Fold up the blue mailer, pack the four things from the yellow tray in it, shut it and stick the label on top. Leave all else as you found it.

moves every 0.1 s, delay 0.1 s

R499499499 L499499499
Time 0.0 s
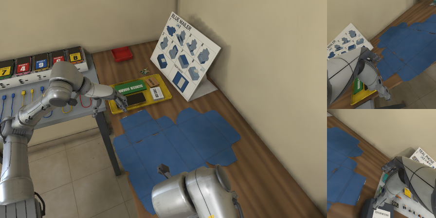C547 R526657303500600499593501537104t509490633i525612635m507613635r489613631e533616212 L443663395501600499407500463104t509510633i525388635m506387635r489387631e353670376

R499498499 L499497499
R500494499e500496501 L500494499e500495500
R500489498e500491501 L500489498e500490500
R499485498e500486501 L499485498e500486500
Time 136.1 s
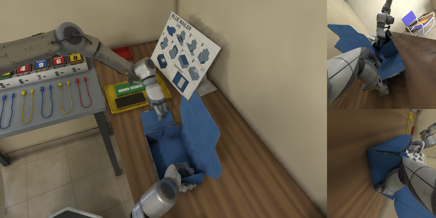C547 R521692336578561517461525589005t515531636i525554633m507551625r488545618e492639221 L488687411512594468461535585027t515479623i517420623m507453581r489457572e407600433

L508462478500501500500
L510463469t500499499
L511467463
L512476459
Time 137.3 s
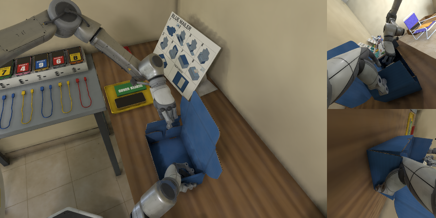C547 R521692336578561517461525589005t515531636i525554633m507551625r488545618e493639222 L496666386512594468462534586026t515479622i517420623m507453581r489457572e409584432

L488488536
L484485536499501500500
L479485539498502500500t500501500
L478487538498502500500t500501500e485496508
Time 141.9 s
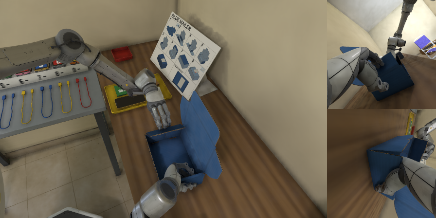C547 R521692336578561517461525589005t515531636i525554633m506551625r488545618e492639222 L492676387524571434472570566058t513486634i525411635m506413635r489411631e406611431

L505503484513500505500m500499500
L505502488515500506500i500501500
L507500492513500505500m500498501
L508500495511500504500
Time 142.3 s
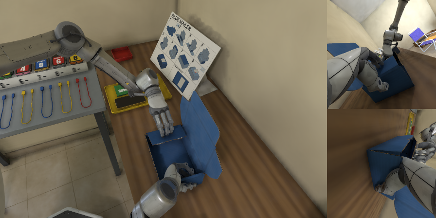C547 R521692336578561517461525589006t515531636i525554633m506551625r488545618e492639222 L494677383519584448468555577059t513486634i525411635m507412635r489411631e409602431

L508500496511500504500
L508501495512500505500
L506503493515500506500
L504505493517500507500
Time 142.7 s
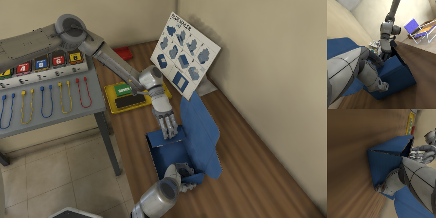C547 R521692336578561517461525589006t515531636i525554633m506551625r488545618e492639222 L496678381513592464465538585059t513486634i525411635m506411636r489411631e414594428

L503506494517500507500
L502505497513500505500m500501500
hold
hold
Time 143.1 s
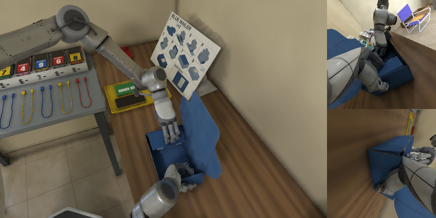C547 R521692336578561517461525589006t515531636i525554633m507551625r488545618e492639222 L497680381506598481463520591059t513486634i525411635m506411636r489411631e419586424

hold
hold
L495504499505500502500t501497500i500504500m500504500r500503500
L491508498509501504500t501493500i500507500m500507500r500507500
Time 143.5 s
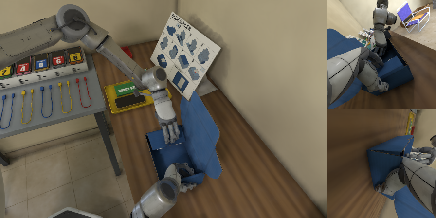C547 R521692336578561517461525589006t515531636i525554633m506551625r488545618e492639222 L496681381505598483462517591058t513486634i525412635m506411636r489411631e419585424

L492511500510501505500t502490500i500510500m500501500r500510500
L497512503509500504500t502489500i500511500m500498500r500511500
L499512505508500503500t500501500i500501500m500501500r500505500
L499509506506500502500t500497499i499503499m500505499e506504495
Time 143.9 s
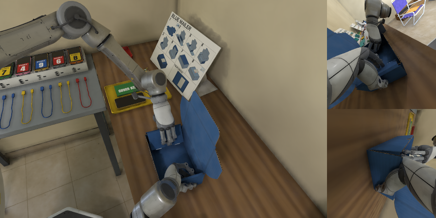C547 R521692336578561517461525589006t515531636i525554633m506551625r488545618e492639222 L494685382500600496462503593044t514476634i525421636m506412636r489422632e423581420

L499507506t499498499e503506498
L499506505t500494499i500505499m500505499r500502500e502507499
L500503502t500496500i500504500e500504500
L501501500501500499500t500497500m500503500
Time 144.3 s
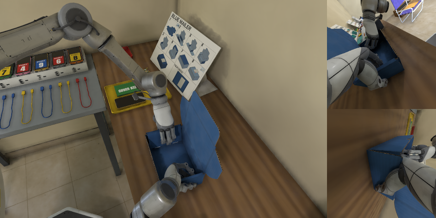C547 R521692336578561517461525589006t515531636i525554633m506551625r488545618e493639222 L493688384499600499462501593036t515473633i525423635m506419635r489422632e423583421

L503500501504501494500t500497500i500503500m500503500
L506501502508501488500t500497499i500504499m500503500r500502499
L507501503510500485500t500497499m500503500
L508501503511501484500t500498499i499505499
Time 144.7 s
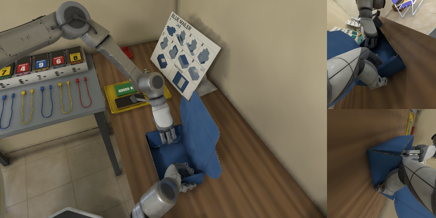C547 R521692336578561517461525589006t515531636i525554633m506551625r488545618e493639222 L496688385513599508463497593030t515470633i525424635m506423635r489424631e420582423

L508501503511501484500t499499500i499504500
L507502502510501485500t499499500
L507502502510502485500t499498500i500504500m500501500
L506502501510502484500t500496500i500505499m500502500
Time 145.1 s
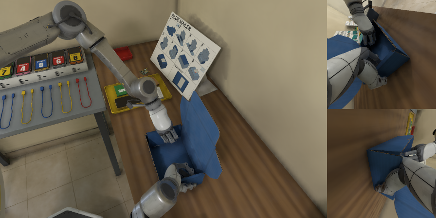C547 R521692336578561517461525589006t515531636i525554633m506551625r488545618e493639222 L500689387535591522463491593028t516469633i525426635m506424635r489424631e415586428

L505502501510502484500t500495499i500506499m500503500
L504502501510502484500t500494499i499506499m500503500
L504503500511503485500t500494499i499507499m500503500
L504503501511503485500t500494499i499506499m500503500r500501500
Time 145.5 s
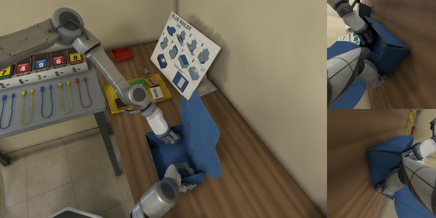C547 R521692336578561517461525589006t515531636i525554633m506551625r488545618e493639221 L503689388555576534464485592018t517463632i524431635m506427635r489424631e410594431

L504503501510503485500t500493498i500506498m500503499
L504504501510503485500t500492498i500506499m500504499
L503506500506502490500t500492498i500506499r500501500
L502508499t499491498i499506499m500503500
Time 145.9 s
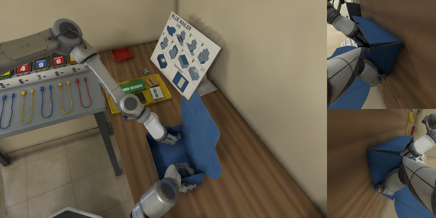C547 R521692336578561516462525589006t515531636i525554633m506551625r488545618e493639222 L504690388569560540464481591011t517460632i525435634m506431634r489425631e406603433

Lt500490497i499507499m500503500r500501500
L501506499t500490497r500501500
Lt499496498i500503499m500500501
Lt498499500i500501500m500498501
L501505499501499500500t498502501i500499500m500497501
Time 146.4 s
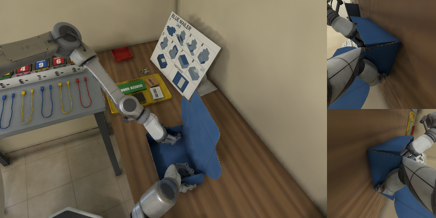C547 R521692336578561516462525589006t515531636i525554633m506551625r488545618e493639222 L505690389570559539464481592009t517460632i524436634m506434634r489427631e404606433

L501505499t498503501i500498500r500499500
Lt498504501i501498500m500498500
Lt500498502i500508499m500508501r500507501
Lt503482496i499515494m500514493r499514495
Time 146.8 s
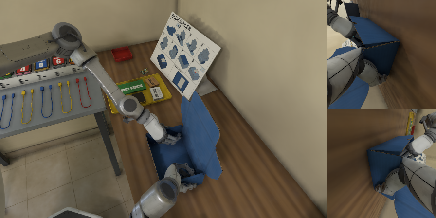C547 R521692336578561516462525589006t515531636i525554633m506551625r488545618e493639222 L505691389570559540464481591016t516464633i525433635m506431635r489426631e405606433

Lm499514493r499514495
Lm499514493r500514494
Li498513495m499514492r500513493
Lr501513492
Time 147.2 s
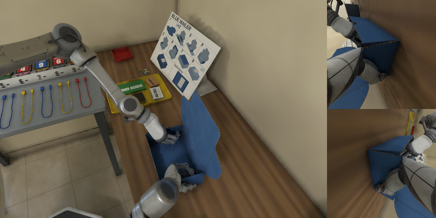C547 R521692336578561516462525589006t515531636i525554633m506551625r488545618e493639222 L505691389570560538466481592005t517458634i525436634m505439633r488442626e404607433

Li498512495r501513492
Lr501512492
hold
hold
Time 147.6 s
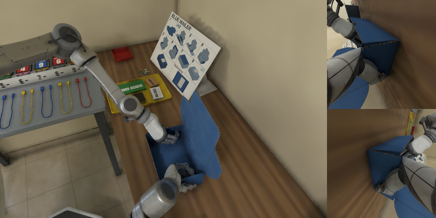C547 R521692336578561517461525589006t515531636i525554633m506551625r488545618e493639222 L505691388571560538467481592004t517459634i525438633m505440632r487444625e404607433

hold
hold
hold
R503510497503505494500
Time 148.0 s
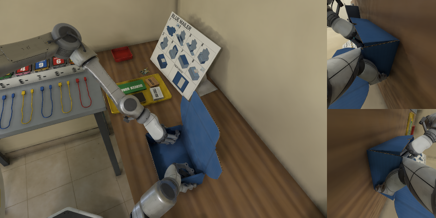C547 R521692336578561517461525589006t515531636i525554633m506551625r488545618e493639222 L505691388571560538467481592004t517459634i525438633m505441632r486445624e404607433

R504507496504509495500 L501503499
R506505496504511495500 L501505498
R507503496503513495500 L501508498
R506505496501512495500 L501510498
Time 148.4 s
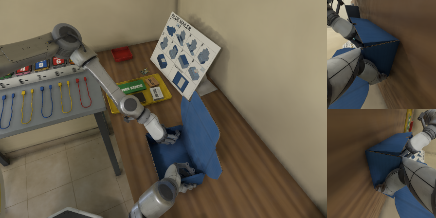C547 R521692336578561514468520593005t516533635i526556633m507554626r486549620e489644221 L505691388571560537467481593004t517460634i525438633m505441632r486445624e404607433

R505508497t503518495m498490494r505490493 L500513499
R505511498496508495500r505489492 L500515499504496500500
R505513498493508494500 L500516498506496501500
R505513499488508493500 L500516497511496503500
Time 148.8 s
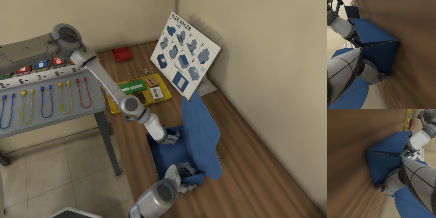C547 R521692335579560512469522592005t516534635i526557634m507555626r486549620e489644221 L505691388571560538469479593004t517460634i525438633m505441631r486446623e405606432

R505514501482509491500 L501517496517495504500
R504514502478510490500 L501516495521493505500
R504514503478511491500 L502516494520491506500r502509493
R503514504489512494500 L502517493509490504500
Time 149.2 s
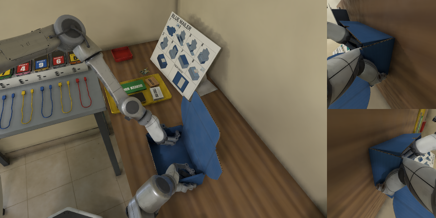C547 R522692334583555505468541585008t517538634i526565635m508560626r487549620e494640227 L505691390571554546474459588007t518457632i525431634m504436632r486445623e416594427

R503513505501513499500 L500517492496489501500
R503513504508513501500 L499516493490489498500
R504513502511513500500 L498516494487490496500
R505512499512512500500 L498515495486491495500
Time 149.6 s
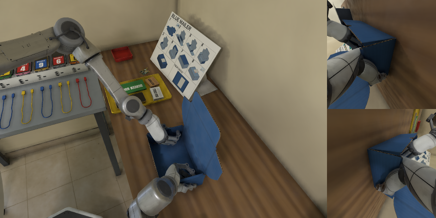C547 R522692335580559511468525592006t516535635i526558634m508555627r487549620e490643222 L506691388571559538471475592005t517459634i525436633m504440631r486446622e407604432

R505512497513510501500 L498514497485492493500
R506513496515509501500e471530489 L498513499485493491500
R506513495517507501500 L497513502486494491500
R506513494516505500500 L497513504488496491500m501509494
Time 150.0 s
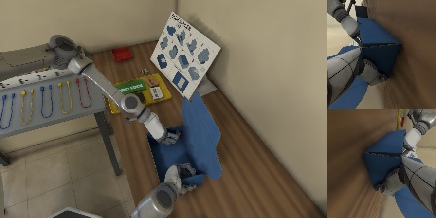C547 R521692336576561520473503596005t515530636i525552632m507551625r486551620e483650217 L506692387573563528465499594005t516465635i524444631m505444630r486444623e394623433

R507514493513504499500i499495497m498491493 L496514506489498492500m501510493
R507514492510503498500i499495497 L497514507493499493500
L496515506
hold
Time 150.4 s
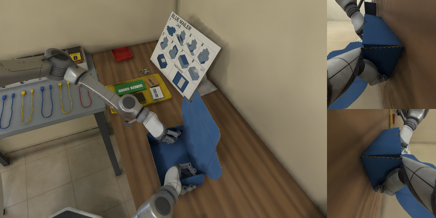C547 R521692336576562521477495597005t515530636i525550631m506551625r485553621e480653216 L506691387574562526461509591004t516464635i524444631m509443630r486439625e388632432

R507514492506500497500 L496516505499503496500
Ri498495496
Ri498494496 L495516504
R507513492505500497500t503516496i498495497m499493495r504489494 L495515503t503486496i499504498m497509494r502513494
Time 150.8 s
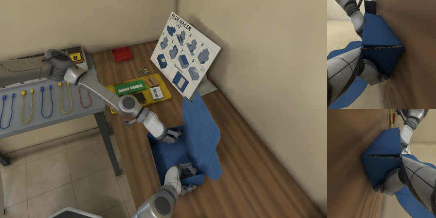C547 R521692336576562521477495597005t515530636i525550630m506551625r485553621e480653216 L506691387574562526460509591004t516463635i524443631m510442630r486439625e388633432

R507507492500501496500t501506499i499499500m500498498r501496498 L498509502503505500500t501495499i500501499m499503498r501505498
R507500492495502496500t500499500i500500501m501500500r500500501 L500502501508506503500t500501500i500499500m500501500r500501500
R507495493495501499500i500499500m500499500r501500500 L501497499507505504500m500501500r501500500
R506491495495501503500t499497500i500498499m499498499r501500499 L501492499502503506500t500503500m500501499r500499500
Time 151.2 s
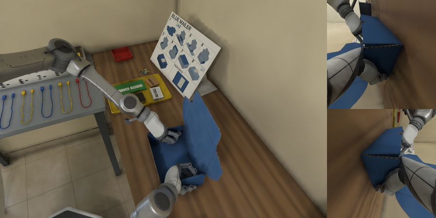C547 R523691335577563515478504597009t515530636i527555633m508556627r484556623e484649218 L507691388571564529464498593008t516463635i525439632m510439632r486438625e396619434

R500490496496501510500t500498500i499498498m499498498 L497491499497502511500i500502499m500501499r500498500
R496491497497501516500t500497499i500502499m500502500r499504501 L494490499493501515500t499504500i500501499m500500499r499497500
R495492497498502519500t500497499i500509500m500510504r498509504 L494490498491499517500t499506500i500495500m500495500r500492503
R495492498498502520500t500499499i499514502m500516507r501515507 L495491499491499518500i500490502m499492502r501490504
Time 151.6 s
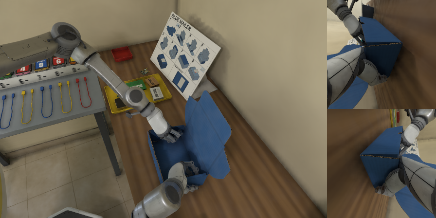C547 R521688334563577511478505597016t515527635i527559632m507559628r484560624e491639218 L505688387558578524465498594015t516467635i526437632m511436632r485434626e404603434

R495493499498501521500t500502500i498515503m499517507r503516507 L495493498490500519500i500488503m497491503r502491504
R495493499498500521500t501504500i497510503 L495493498490500519500i499489503m498496503r502495503
R493492499498500521500i499502501m499502502r503505502 L493493498490500518500t500499499i498493501m497500501r502498502
R492491498499500521500i500498500m500497500r502500501 L492492497490500518500t500498499r501500501e514488490
